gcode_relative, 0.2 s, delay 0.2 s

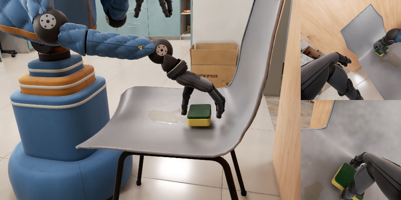R 637 -209 487, 6 1 -100, 100 8 6, 87, tips 17 -5 124, 28 98 125, 6 98 125, -17 97 122. L 431 19 757, 0 0 -100, -100 0 0, 96, tips 17 13 122, 29 -106 123, 6 -107 125, -18 -107 121. Camera 710 -962 823, -28 89 -37, 96 28 -5

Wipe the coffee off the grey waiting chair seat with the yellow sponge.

T1 G91 G1 X-2.0 Y-1.1 Z20.3 A0.0 B0.0 C0.0 S89.4
